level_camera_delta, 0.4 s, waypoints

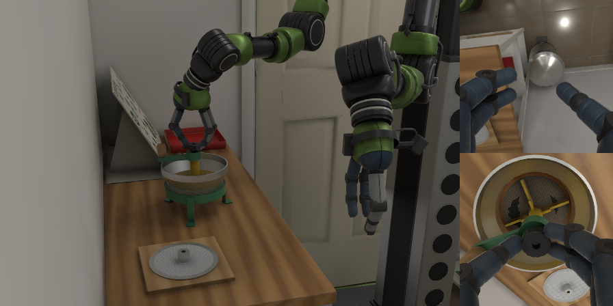R -90 393 1173, 2 100 0, 95 -1 -30, 21, tips 0 -21 144, 12 16 145, -12 18 146. L 207 361 715, 0 100 0, 3 0 -100, 39, tips 0 29 146, 12 -28 147, -12 -27 147. Base. Camera 569, 0 34 94, 100 1 0

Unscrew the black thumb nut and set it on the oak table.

R500498499498400502486t500506499i500497499m500496499 L501500500500500500501t500500500i500500500m500500500 B500500500
